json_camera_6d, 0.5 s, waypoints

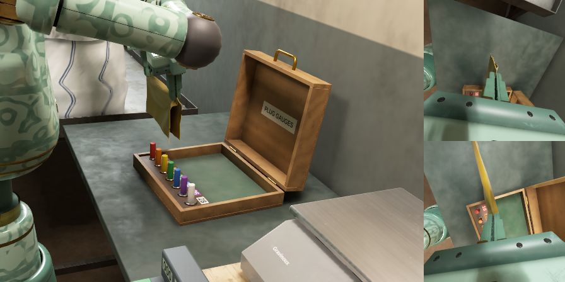R -89 -114 1308, 1 80 61, 92 -24 31, 3. L -171 -192 1480, 7 89 45, 92 -23 32, 2. Base. Camera 1426, 7 -92 -39
{"right": {"position": [-0.089, -0.114, 1.308], "rotation": [-0.392, -0.554, 0.735, 0.920, -0.244, 0.307], "gripper": 0.003}, "left": {"position": [-0.171, -0.192, 1.480], "rotation": [-0.389, -0.393, 0.833, 0.919, -0.235, 0.318], "gripper": 0.002}, "base": [0.000, 0.000, 0.000]}

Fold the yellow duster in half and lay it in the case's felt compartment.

{"right": {"position": [0.011, -0.079, 1.248], "rotation": [-0.447, -0.537, 0.715, 0.885, -0.379, 0.269], "gripper": 0.005}, "left": {"position": [-0.078, -0.156, 1.417], "rotation": [-0.429, -0.382, 0.819, 0.881, -0.377, 0.285], "gripper": 0.000}, "base": [0.000, -0.001, 0.000]}
